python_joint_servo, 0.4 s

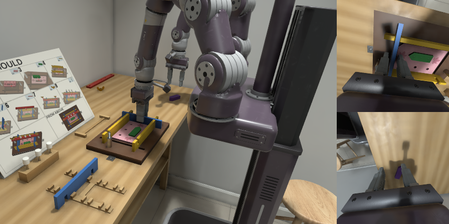R joints 20 5 34 124 0 18 70, 301 -274 117, 0 0 -100, 100 1 0, 46. L joints -33 29 29 105 0 17 34, 344 3 48, 0 0 -100, 0 100 0, 26. Torso joints 686. Base. Camera 5 811 494, 25 -87 -43, -94 -32 9
right.servo_j([0.341, 0.086, 0.594, 2.156, 0.005, 0.309, 1.215])
right.gripper.move(0.046)
left.servo_j([-0.581, 0.503, 0.514, 1.840, -0.005, 0.289, 0.588])
left.gripper.move(0.026)
torso.move(0.686)
base.move(0.000, 0.000, 0.000)

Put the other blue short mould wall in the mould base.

right.servo_j([0.341, 0.084, 0.594, 2.157, 0.005, 0.308, 1.215])
left.servo_j([-0.573, 0.450, 0.506, 1.875, 0.000, 0.304, 0.567])
